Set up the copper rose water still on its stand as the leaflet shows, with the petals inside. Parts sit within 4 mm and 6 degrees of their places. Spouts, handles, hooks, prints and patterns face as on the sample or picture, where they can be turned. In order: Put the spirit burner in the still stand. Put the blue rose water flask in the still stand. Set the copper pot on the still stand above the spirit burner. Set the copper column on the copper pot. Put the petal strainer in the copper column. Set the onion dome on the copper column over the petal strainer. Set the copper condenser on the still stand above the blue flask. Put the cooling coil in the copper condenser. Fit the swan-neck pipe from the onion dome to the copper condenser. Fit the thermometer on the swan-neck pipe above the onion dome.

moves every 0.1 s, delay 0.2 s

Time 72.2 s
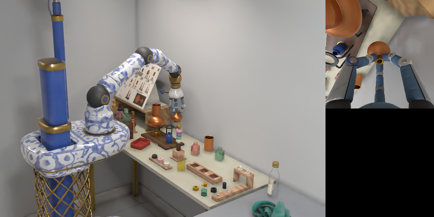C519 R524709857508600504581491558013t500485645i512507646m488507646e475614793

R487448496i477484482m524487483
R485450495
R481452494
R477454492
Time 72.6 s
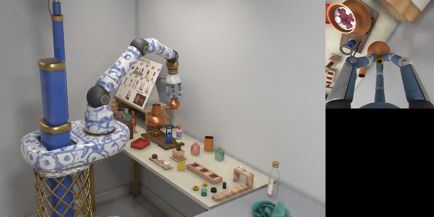C519 R518685854507600504581491558013t500485645i512507646m488507645e470602787

R469464490
R461478487500500500500
R458493486
R462506487
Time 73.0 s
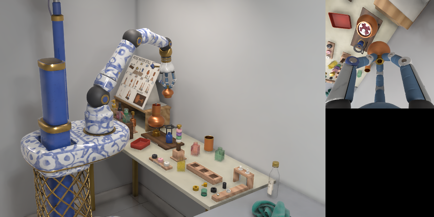C519 R506672851508600505581491557013t500485645i512507646m488507645e460590780

R473513491
R486513495
R496508499
R499504499
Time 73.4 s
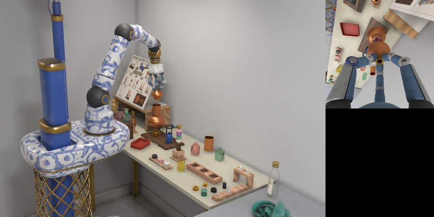C519 R494676847508600505581491557013t500485645i512507646m488507645e454585776

hold
hold
hold
R502503502499500502500
R503506503499500504500
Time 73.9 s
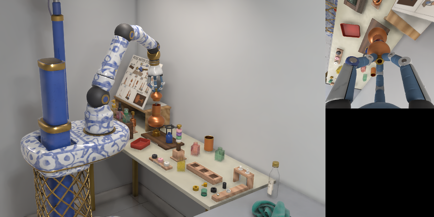C519 R494677847507600504581491557013t500485645i512507646m488507645e454585776

R502508502
R501508501
R499510500
R500512500
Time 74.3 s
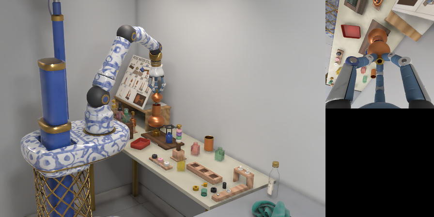C519 R495680847504600503582495557013t500485645i512507646m488507645e456588778

R500513500
R500512500
R500510500
R500507500i476485483m523486484
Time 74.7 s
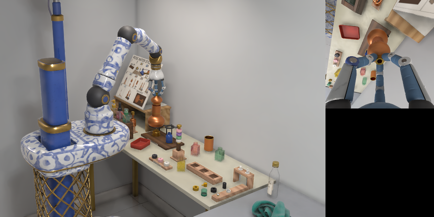C519 R494686848504600503582495557013t500485645i512507646m488507645e457589779

hold
R500502500
hold
hold
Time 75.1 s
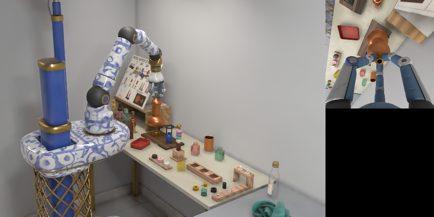C519 R494687847504600504582495557016t500483646i513507647m487508646e458589780

R501501500t500510495i487492493m512493493
R501500500t500500501i499500500m501500500
Rt500499500i501500500m499500500
Rt500499500i501501500m499501500
Rt500499499i501501499m499501499
Rt500498499i502501499m498501499
Rt500492500i508505500m493504501
Rt500491500m493504501
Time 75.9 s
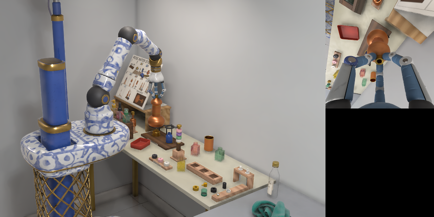C519 R495688847504600503582495557019t500481646i515508646m485508645e458589780

Rt500495501
Rt500498501m496502501
R500499500t500494500i506504500m493504500
R500497500t500488500i511507500m489507500
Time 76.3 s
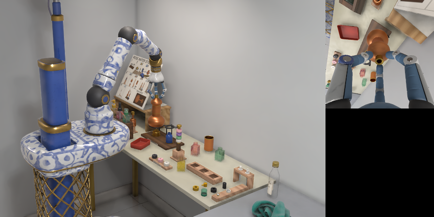C519 R495688847504600503582495557035t500474646i522512646m479512646e458589780

R500491500t500484500i514509500m485508500
R501486498t500485500i514508500m486508500
R510489493
R521497486500500499500
